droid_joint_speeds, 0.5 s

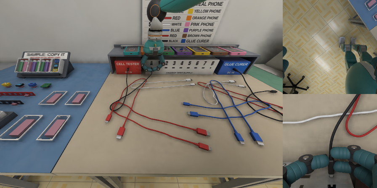R joints 64 80 -75 92 90 -68 -19, 445 -426 36, 1 0 -100, 70 71 0, 3, tips 0 -10 129, 12 9 129, -12 12 130. L joints -3 145 30 86 -36 101 -69, 346 331 490, 0 0 -100, 0 -100 0, 126, tips 0 75 145, 12 -74 147, -12 -74 147. Torso joints 485. Base. Head -46 39. Camera 167 -61 253, 54 -56 -63, -72 -70 0

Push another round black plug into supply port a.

[0.00, -0.02, 0.01, -0.08, 0.02, -0.01, -0.06, 1.00, 0.000, 0.000, 0.000, 0.000, 0.000, 0.000, 0.000, 0.000, 0.000, 0.00, 0.00, 0.00, 0.00, 0.00, 0.00, 0.00, 0.00, 0.000, 0.000, 0.000, 0.000, 0.000, 0.000, 0.000, 0.000, 0.000, 0.000, 0.000, 0.000, 0.000, 0.00, 0.00]
